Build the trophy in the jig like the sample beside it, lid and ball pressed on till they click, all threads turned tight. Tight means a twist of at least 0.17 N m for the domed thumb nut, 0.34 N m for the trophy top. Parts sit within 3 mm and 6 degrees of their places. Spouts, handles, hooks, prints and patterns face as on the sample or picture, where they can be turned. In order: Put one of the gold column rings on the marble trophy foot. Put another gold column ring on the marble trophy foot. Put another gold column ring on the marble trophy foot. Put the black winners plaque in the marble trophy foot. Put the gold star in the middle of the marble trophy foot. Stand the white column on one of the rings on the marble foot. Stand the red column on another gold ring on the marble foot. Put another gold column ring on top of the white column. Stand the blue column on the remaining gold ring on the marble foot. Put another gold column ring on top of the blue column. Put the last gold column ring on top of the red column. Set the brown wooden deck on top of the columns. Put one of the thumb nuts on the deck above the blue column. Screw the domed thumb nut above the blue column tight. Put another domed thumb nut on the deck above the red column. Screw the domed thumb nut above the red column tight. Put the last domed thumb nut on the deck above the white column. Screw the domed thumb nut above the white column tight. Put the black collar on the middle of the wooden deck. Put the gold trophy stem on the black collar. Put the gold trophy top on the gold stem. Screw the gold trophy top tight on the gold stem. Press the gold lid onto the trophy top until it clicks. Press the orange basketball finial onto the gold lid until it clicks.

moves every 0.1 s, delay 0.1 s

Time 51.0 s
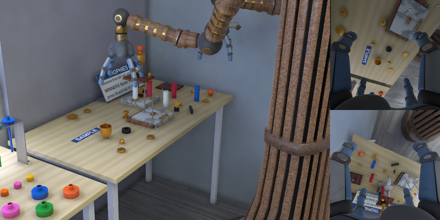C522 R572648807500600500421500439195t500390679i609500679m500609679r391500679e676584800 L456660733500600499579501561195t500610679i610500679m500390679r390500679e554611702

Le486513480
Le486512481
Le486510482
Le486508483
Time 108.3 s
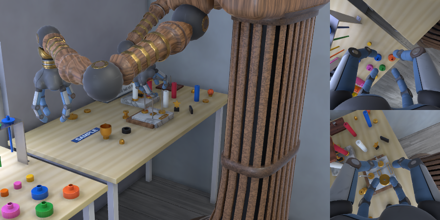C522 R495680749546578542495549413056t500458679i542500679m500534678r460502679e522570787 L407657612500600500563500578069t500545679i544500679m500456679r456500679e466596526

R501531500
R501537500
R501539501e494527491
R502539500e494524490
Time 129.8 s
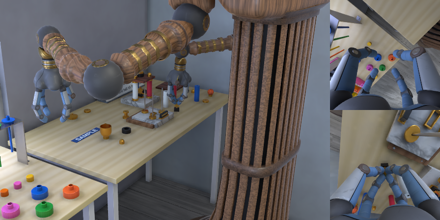C522 R523709791495600505438493578009t500485676i514499676m500513676r489500670e628624807 L407657612500600500563500578069t500545679i544500679m500456679r456500679e466596526

R501490500t500509495
R501473500i486502491r506500498
R501458499
R501450499m501485490e498477511
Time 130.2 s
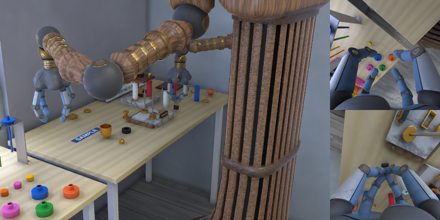C522 R523702791495600505438493578007t500487676i513499676m500513676r488500671e629620808 L407657612500600500563500578069t500545679i544500679m500456679r456500679e466596526

R501447500t500507496r506500497e496473513
R500445500500499500500e495474512
R499447498500497500500e492476511
R495456494499493499500e487476512
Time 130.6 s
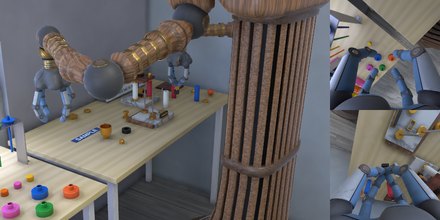C522 R523678790494600505438492578007t500487676i513499676m500513676r489500671e628609813 L407657612500600500563500578069t500545679i544500679m500456679r456500679e466596526

R490466489499488499500i486503492r507500497
R484480484499482500500
R479491480499477500500
R475498476499473500500i486503491m500485491r507501496
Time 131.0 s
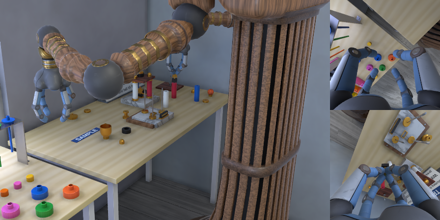C522 R517666785494600503422493563007t500487676i513499676m500513676r489500671e618603817 L407657612500600500563500578069t500545679i544500679m500456679r456500679e466596526

R472500473499470500500
R471500471499468500500t500506496e458490505
R471499472499468500500e456490503
R473500474499470499500e457494500
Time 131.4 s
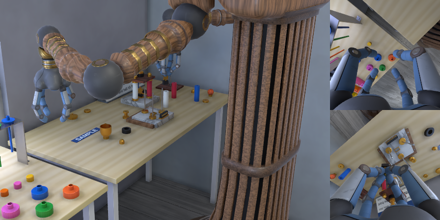C522 R504666773494600499402495521007t500487676i513499676m499513676r489500671e600599819 L407657612500600500563500578069t500545679i544500679m500456679r456500679e466596526

R476502475499473499500r508501495e461497498
R480509480499478500500i487504491e468501496
R486519485499483500500e478508495
R492529491499489501500i487504492e488514494
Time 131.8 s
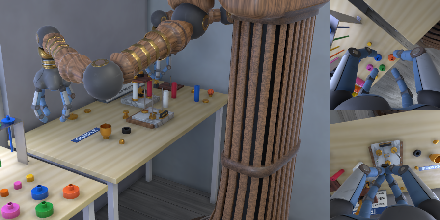C522 R494669763497600496401497483007t500487676i513499676m499513676r489500671e586599817 L407657612500600500563500578069t500545679i544500679m500456679r456500679e466595526

R496536495499495501500e495518494
R500538498500498501500
R501536500r509501495
R501535500
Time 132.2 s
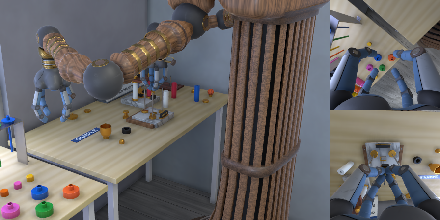C522 R492685761497600495403496475007t500487676i513499676m499513676r489500671e585607815 L407657612500600500563500578069t500545679i544500679m500456679r456500679e466595526

R501533500
R502526500m501485491e499511496
R502518501t499505497
R502508501t499505497r509501494
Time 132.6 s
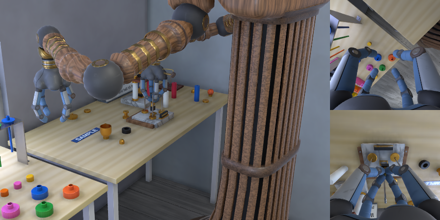C522 R492698761497600495403496475007t500487676i513499676m500513676r489500671e585613813 L407657612500600500563500578069t500545679i544500679m500456679r456500679e466596526

R501502500t499505497
R501499500t499505497i487505492
Rt499505497r510502494
Rt499505497
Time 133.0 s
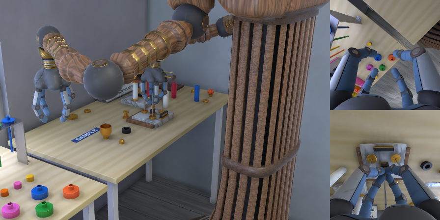C522 R492699761497600495403496476007t500487676i513499676m500513676r489500671e585613813 L407657612500600500563500578069t500545679i544500679m500456679r456500679e466596526

Rt499505497
Rt499505497
Rt499505497
Rt499505497
Rt499505497r510502493
Rt499505497
R501499500501501499500t499504497
R501499500502502498500r511502493
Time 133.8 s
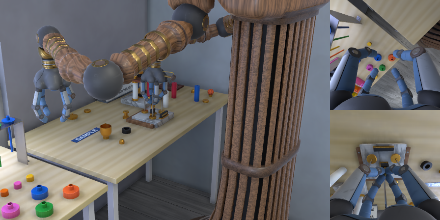C522 R492699761497600496403497476007t500486676i513499676m500513676r489500670e585613813 L407657612500600500563500578069t500545679i544500679m500456679r456500679e466596526

R501499500503502498500t499504498
R501499501503502497500t499504498
R501501500t499504498
R501504500t499504498
